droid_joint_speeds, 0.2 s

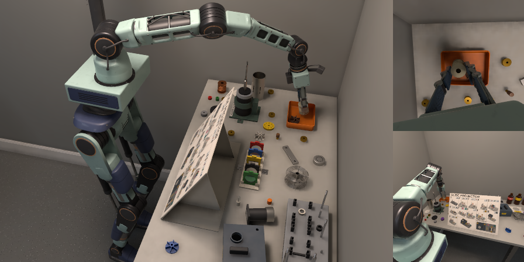R joints -12 73 26 50 -33 47 19, 714 286 65, 24 9 -97, 32 -95 -1, 39. Torso joints 427. Base. Camera 697 -1123 1109, -22 71 -66, 95 30 0

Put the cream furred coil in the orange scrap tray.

[-0.01, 0.09, -0.03, -0.01, -0.01, -0.10, 0.02, 0.79, 0.000, 0.000, 0.000, 0.00]
